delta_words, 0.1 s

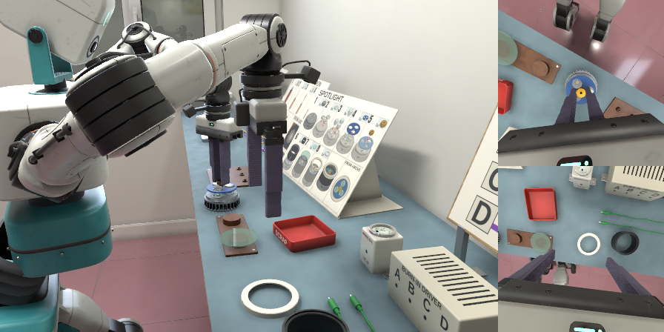R 19 272 685, 0 100 0, 19 0 -98, 128. L -83 386 1084, 0 100 0, -73 0 68, 22. Base. Camera 1243, -1 31 95, 100 2 0

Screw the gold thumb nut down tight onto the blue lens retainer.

R right 1 tipaway 0 L right 1 down 5 away 1 cw 28 close 9 B500500500
